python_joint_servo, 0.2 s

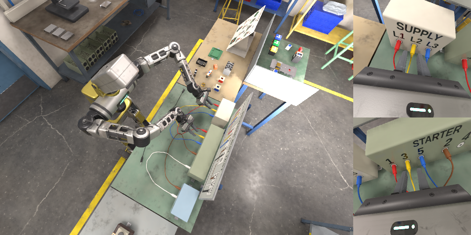R joints 96 -10 -113 73 48 -73 -76, 571 97 95, 79 -6 -61, -8 -100 0, 26. L joints 104 64 -123 104 37 -40 -104, 582 347 90, 78 6 -62, 7 -100 0, 25. Torso joints 404. Base. Camera 589 -338 1154, -16 40 -90, 89 46 5
right.servo_j([1.680, -0.174, -1.971, 1.282, 0.842, -1.273, -1.328])
right.gripper.move(0.026)
left.servo_j([1.814, 1.123, -2.141, 1.809, 0.639, -0.691, -1.813])
left.gripper.move(0.025)
torso.move(0.404)
base.move(0.000, 0.000, 0.000)

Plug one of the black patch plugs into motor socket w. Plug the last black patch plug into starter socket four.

right.servo_j([1.725, -0.164, -1.957, 1.405, 0.900, -1.460, -1.184])
left.servo_j([1.828, 1.153, -2.110, 1.950, 0.586, -0.936, -1.652])
